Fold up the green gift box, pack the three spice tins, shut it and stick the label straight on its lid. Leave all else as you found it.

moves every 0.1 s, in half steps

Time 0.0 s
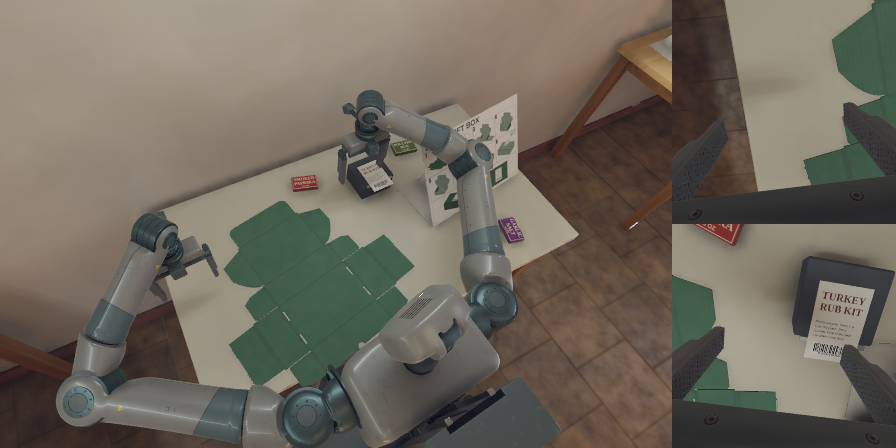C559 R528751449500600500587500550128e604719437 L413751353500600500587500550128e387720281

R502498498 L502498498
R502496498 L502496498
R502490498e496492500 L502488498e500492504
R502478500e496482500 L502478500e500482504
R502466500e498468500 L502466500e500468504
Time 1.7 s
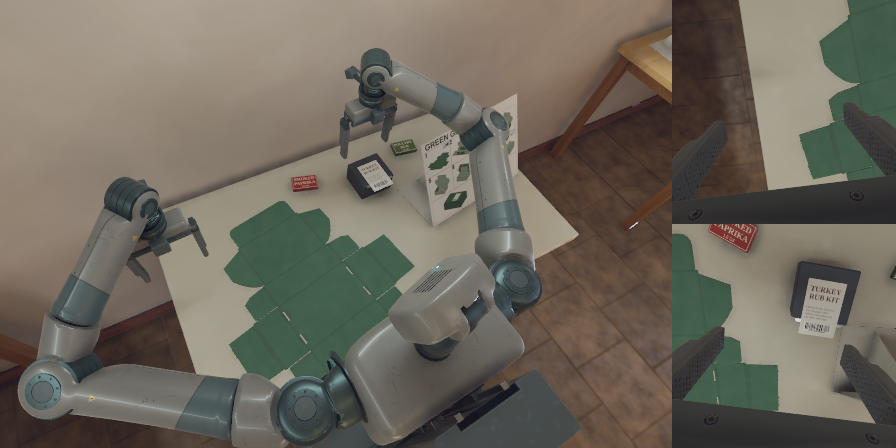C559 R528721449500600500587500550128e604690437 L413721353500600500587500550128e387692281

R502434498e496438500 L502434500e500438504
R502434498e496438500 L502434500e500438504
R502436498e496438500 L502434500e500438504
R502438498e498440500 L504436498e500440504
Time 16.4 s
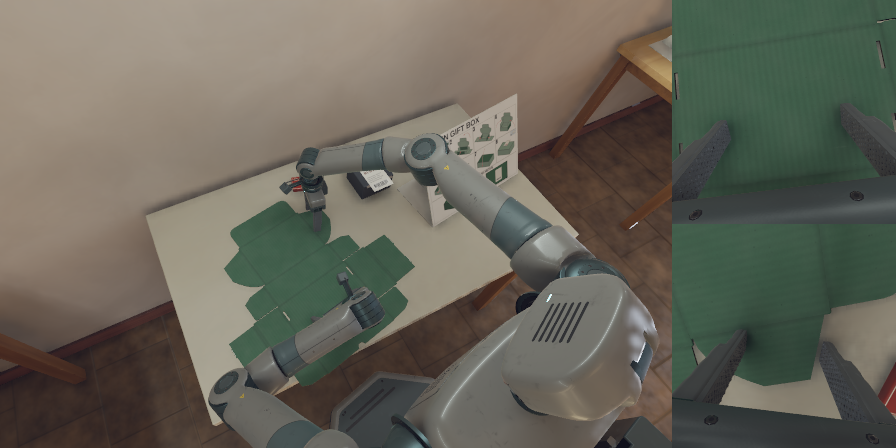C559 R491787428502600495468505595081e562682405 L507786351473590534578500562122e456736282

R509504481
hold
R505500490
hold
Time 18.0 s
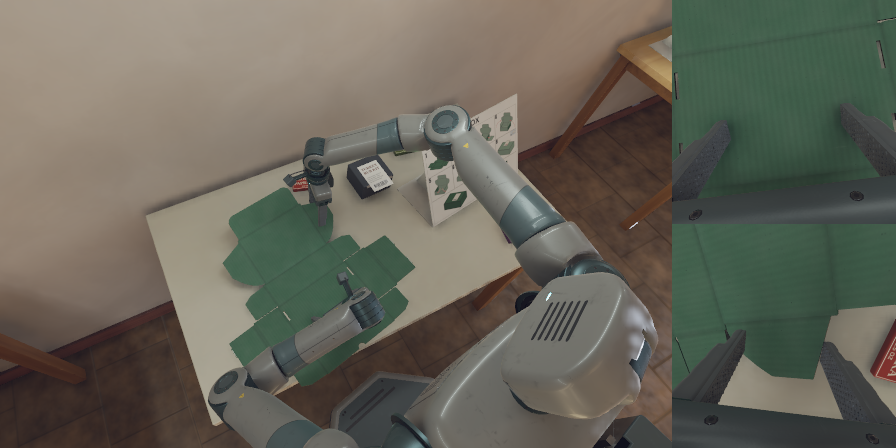C559 R495769423500600497467503594082e570666412 L508786351474590533579500562122e456736281

R544450446498478502500
R553450440498470504500
R563452433496464506500
R569464430495462508496
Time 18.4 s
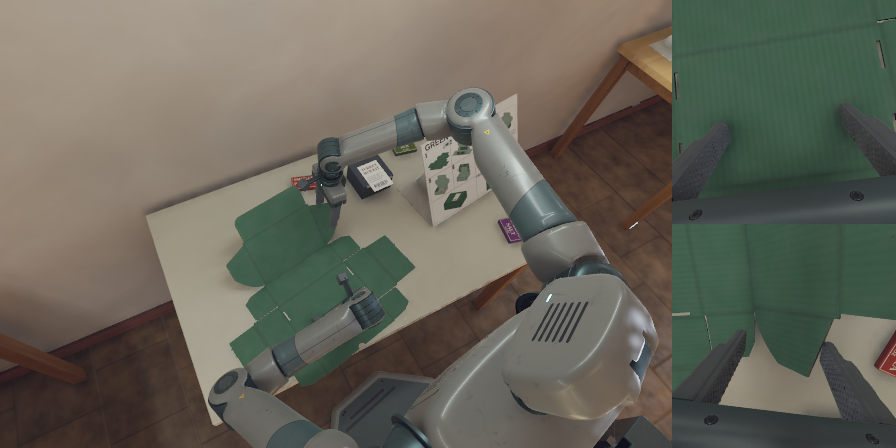C559 R503761416496600499453499588081e580657415 L508786351474590534579500562122e456737281

R560486441494464506500
R547508460496470502471e541500511
R528534478496476500500e514518505
R515552491496484498469e494530500
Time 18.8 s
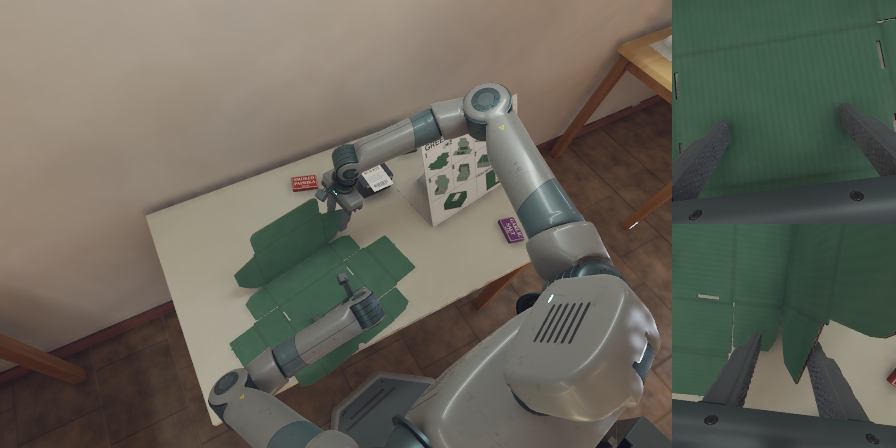C559 R510762410494600497440499580035e589655418 L508786351473590534579500562122e456736281

R506552500
R498540504
R496522506
hold
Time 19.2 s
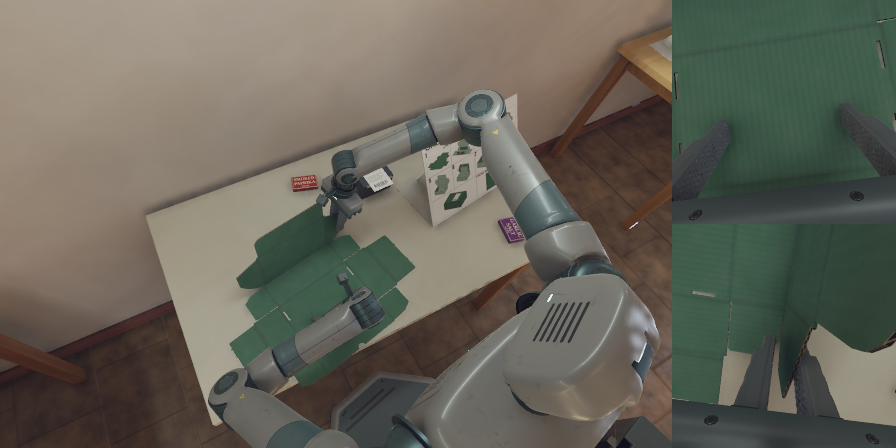C559 R510768410495600495438501578019e588660418 L508786351474590534579500562122e456736281

hold
R500500500502500500480
hold
hold
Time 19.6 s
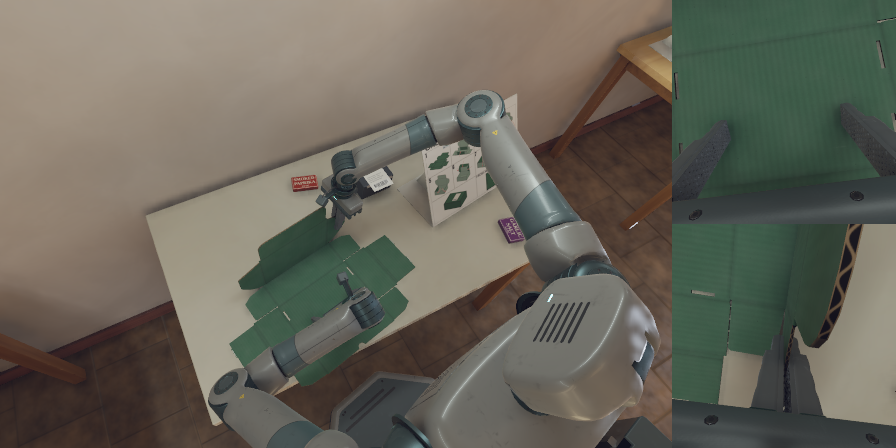C559 R510768410495600495438501578002e588660418 L508786351474590534579500562122e456736281

hold
hold
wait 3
R498502500
hold
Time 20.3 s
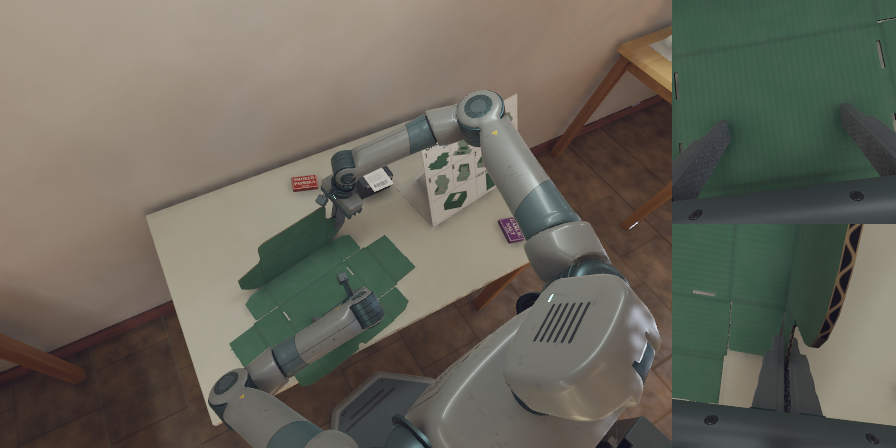C559 R510768410495600495438501578002e588660418 L508786351473590534579500562122e456736281

hold
R504478496
R509456489
R513442485
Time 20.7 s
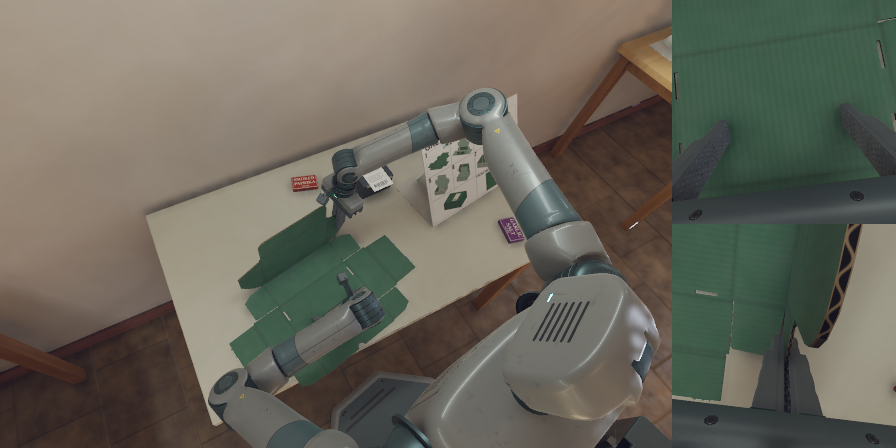C559 R511765410495600496438500578002e589658418 L508786351474590534579500562122e456736281

R517442481500502500500
R522446474
R526448468e526460502
R531452461
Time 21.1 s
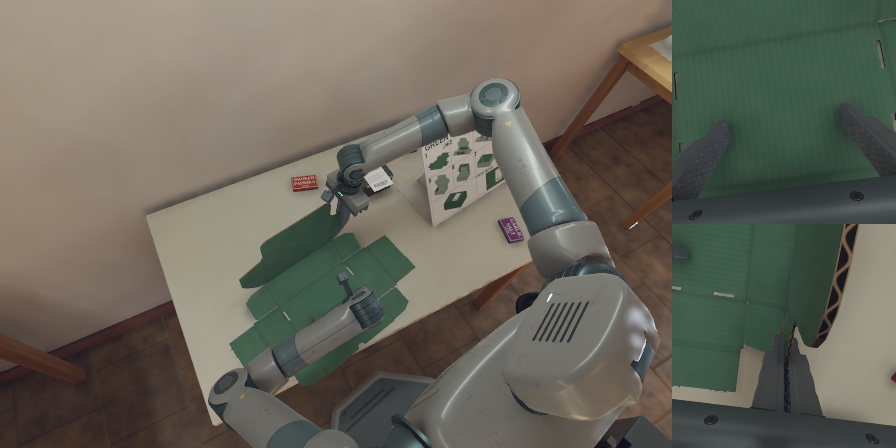C559 R513757406494600497439499579002e593653418 L508786351474590534579500562122e456736281

R535458457
R535466455
R536474453
R546484442498498498500
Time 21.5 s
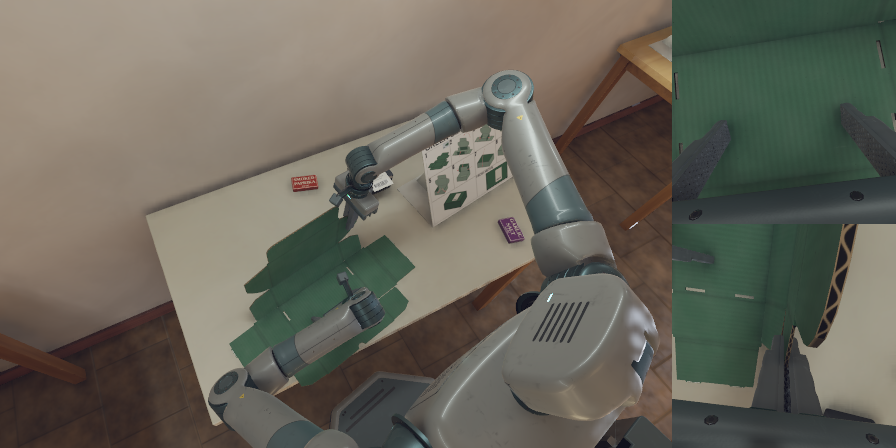C559 R518751400493600498439498579002e597647419 L508786351474590534579500562122e456736281

R557494429500498500500e528486502
R564510419502498502500e524496502
R568526414502498502500e518506503
R558538425500498500500
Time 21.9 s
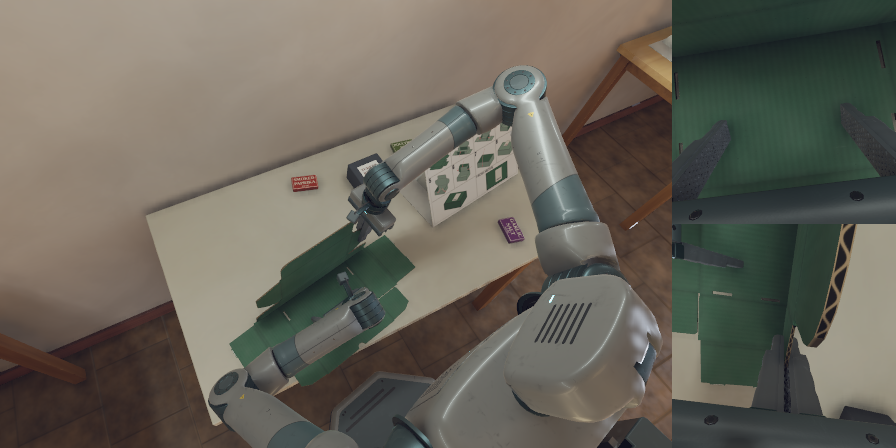C559 R527750388490599502439492579002e602644419 L508786351473590534579500562122e456736281

R548546442500498500500
R537554455500498500500
R531560461502500502500
R527564466504500504500
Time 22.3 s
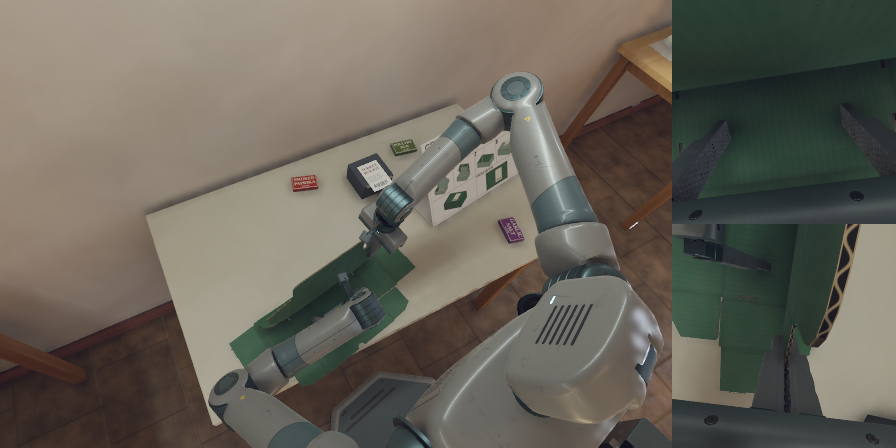C559 R533757381488599504439490578002e603649419 L508786351473590534579500562122e456736281

R522562472504500504500
R516556479
R511548487
L498518500498498498500
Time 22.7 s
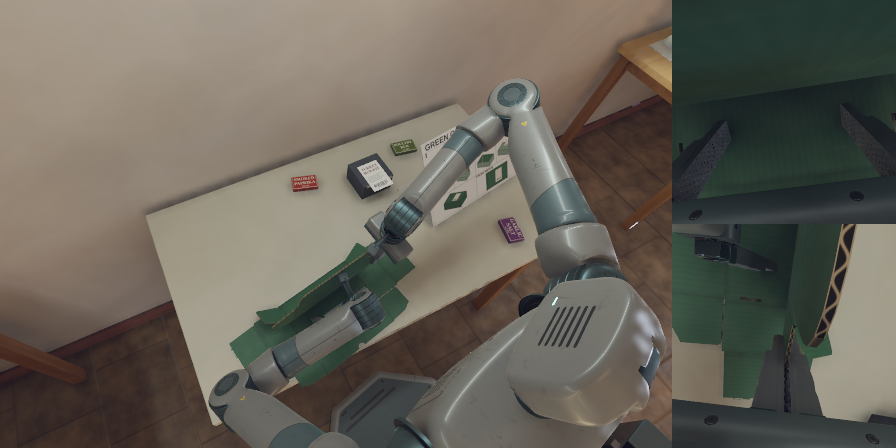C559 R535760378485599508439484578002e603653420 L508786351473590534579500562122e456736281

R504532498
R495508508
R482480525
R464454547494500496500e500450494
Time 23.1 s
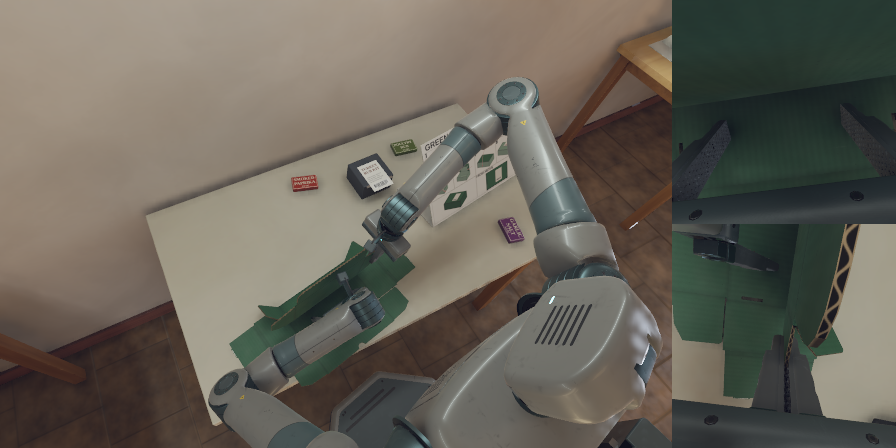C559 R534759379488599504438490578002e603652420 L508786351474590534579500562122e456736281

R449438566
R445446570
R447466568502502502500
R451488566494502494500
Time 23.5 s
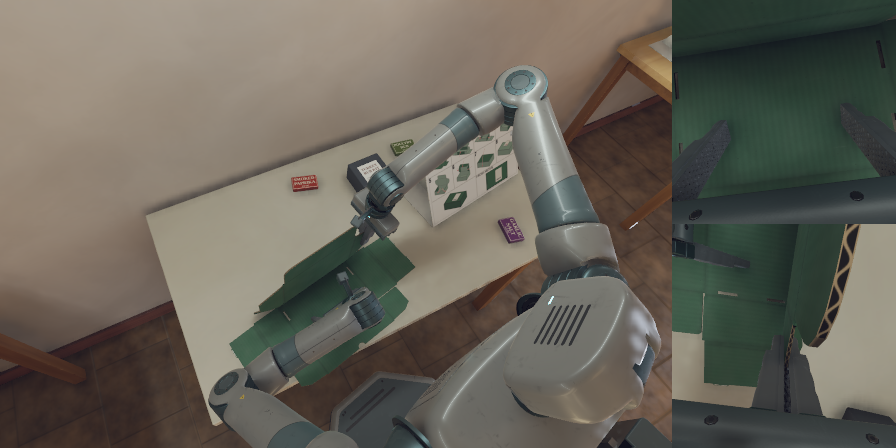C559 R527750389489599502438491578002e603644419 L507786351474590534579500562122e456737282

R451500566485502487500
R451508564477502482500
R456512558474500480500
R469512543476500480500
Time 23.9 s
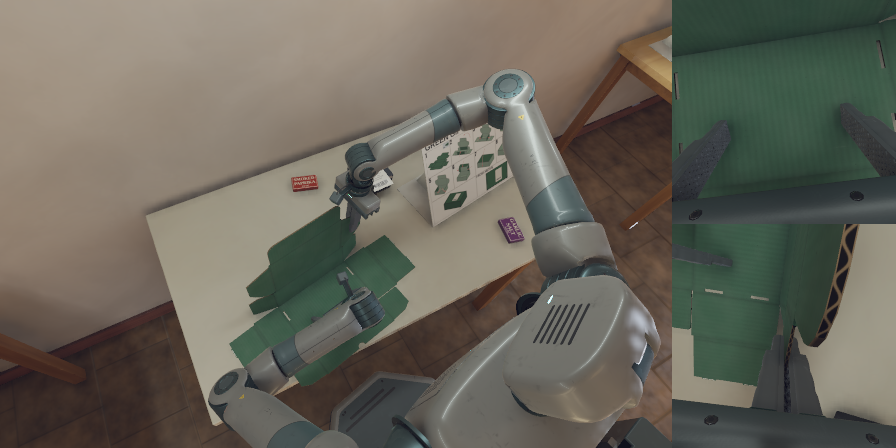C559 R519750399499599490438507578002e597646418 L507786351474590533579500562122e456737282

R480510528481500483517e456526495
R486510521485502487500e461520495
R489508515489502491525
R492502507492500495500
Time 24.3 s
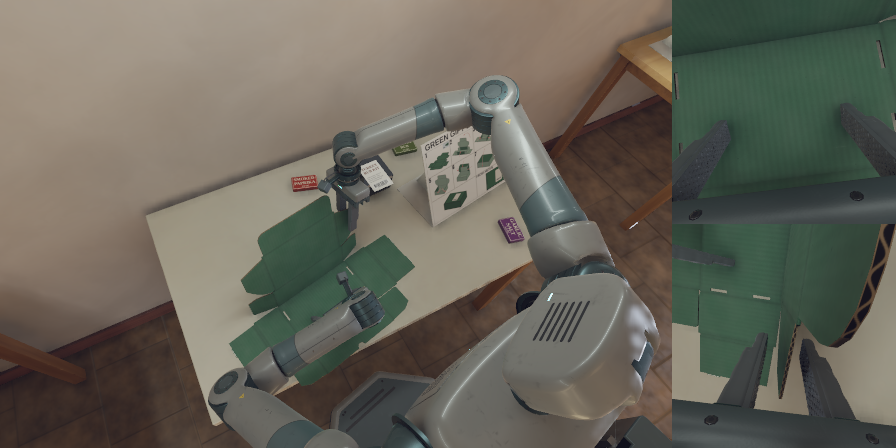C559 R517751402506598480440519577036e591650418 L507786351474590534579500562122e456736281

R498500504496500496500
R509498511496500496500
R520496525496500496520
R539496539496500496500
